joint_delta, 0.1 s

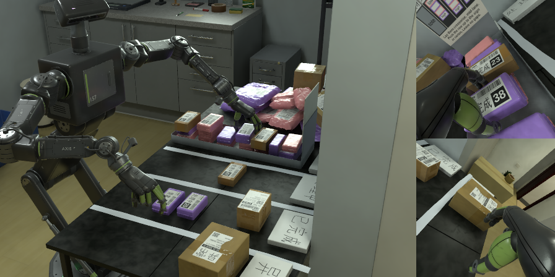R joints 68 65 -73 99 58 -53 36, 558 -326 186, 8 1 -100, 99 9 8, 84, tips 15 -3 125, 23 96 125, 6 96 125, -10 40 66, -21 39 59. L joints 47 82 -74 95 46 -30 50, 471 493 79, 9 3 -100, -98 -18 -9, 75, tips 15 -2 124, 24 -91 126, 6 -92 125, -10 -40 66, -21 -39 59. Torso joints 414. Base. Camera 1407 -1339 1073, -47 76 -45, 85 52 -2

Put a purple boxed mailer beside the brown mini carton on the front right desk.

R500499500498500500499501t500500500i500501501m500500500r500500500l501500500 L501496498495510497490499t500499500i500500500m500499501r500500500l500500500 B500500500
